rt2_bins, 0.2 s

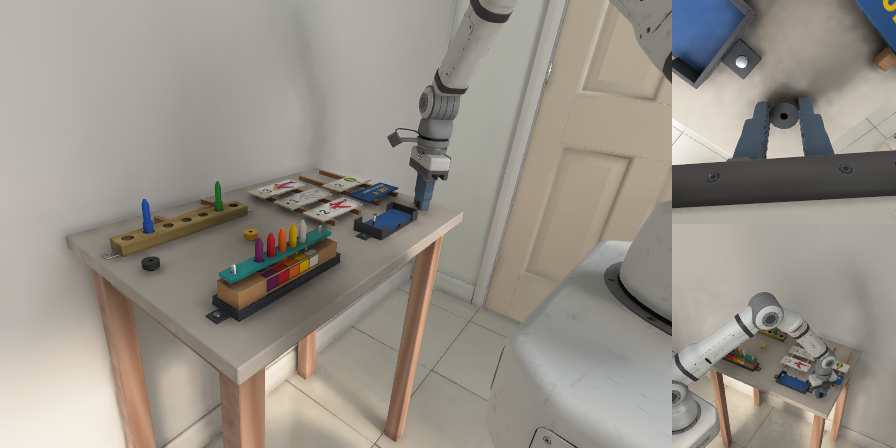R 551 -320 776, 1 0 -100, 83 -56 1, 24. Base. Camera 104 443 1090, 62 -67 -41, -71 -71 7

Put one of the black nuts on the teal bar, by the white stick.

0 128 129 136 128 128 134 208 128 128 128
